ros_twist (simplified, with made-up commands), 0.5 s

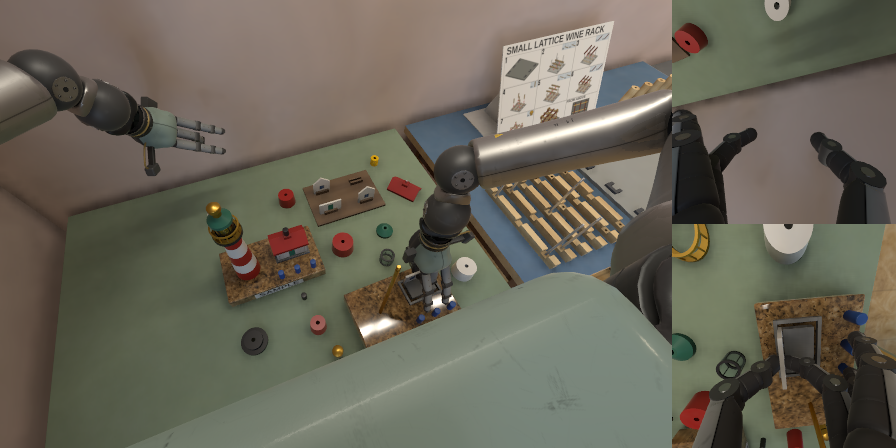R 320 -307 871, -5 0 -100, -100 -2 5, 0, tips 0 -11 144, 23 78 145, 0 6 144, -23 78 145. L 763 116 1031, 51 -24 -83, 39 92 -2, 61, tips 0 40 145, 23 -98 133, 0 -39 147, -23 -96 135. Base. Head -21 57. Camera 121 -26 1532, 50 -19 -84, -36 -93 0

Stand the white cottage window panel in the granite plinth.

right_twist: {linear: {x: 0.001, y: -0.001, z: 0.007}, angular: {x: 0.00, y: 0.00, z: 0.02}}
right_gripper: {position: 0.004}
right_thumb: {thumb_x: 0.000, thumb_y: -0.027, thumb_z: 0.008}
right_index: {index_x: 0.000, index_y: 0.000, index_z: 0.000}
right_middle: {middle_x: 0.000, middle_y: 0.036, middle_z: 0.014}
right_ring: {ring_x: 0.000, ring_y: 0.000, ring_z: 0.000}
left_twist: {linear: {x: 0.000, y: 0.000, z: 0.000}, angular: {x: 0.00, y: 0.00, z: 0.00}}
left_gripper: {position: 0.061}
left_thumb: {thumb_x: 0.000, thumb_y: 0.000, thumb_z: 0.000}
left_index: {index_x: 0.000, index_y: 0.000, index_z: 0.000}
left_middle: {middle_x: 0.000, middle_y: 0.000, middle_z: 0.000}
left_ring: {ring_x: 0.000, ring_y: 0.000, ring_z: 0.000}
cmd_vel: {linear: {x: 0.000, y: 0.000}, angular: {z: 0.000}}
head: {pan: 0.00, tilt: 0.00}
